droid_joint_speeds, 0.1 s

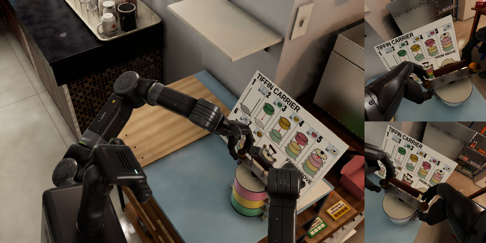R joints 126 33 -81 85 -88 73 -133, 613 -66 198, -8 27 -96, 97 26 -1, 32, tips 15 23 125, 24 70 126, 6 71 126, -10 40 62, -22 40 57. L joints 131 33 -86 98 79 -84 87, 589 77 195, 7 -28 -96, -97 -26 0, 32, tips 15 -23 125, 24 -71 125, 6 -70 125, -10 -40 62, -22 -40 56. Torso joints 116. Base. Camera 111 -484 1088, 30 62 -73, 90 -43 1

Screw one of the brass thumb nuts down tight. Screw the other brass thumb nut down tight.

[-0.42, -0.33, 0.75, -0.78, 0.42, 0.62, -1.70, 0.66, 0.000, 0.000, 0.000, 0.000, 0.000, 0.000, 0.000, 0.000, 0.000, 0.000, 0.000, 0.000, 0.000, 0.000, 0.000, 0.16, -0.45, -0.15, -0.28, 0.00, -0.74, 1.18, 0.67, 0.000, 0.000, 0.000, 0.000, 0.000, 0.000, 0.000, 0.000, 0.000, 0.000, 0.000, 0.000, 0.006, -0.001, 0.016, -0.011, 0.000, 0.000, 0.00]
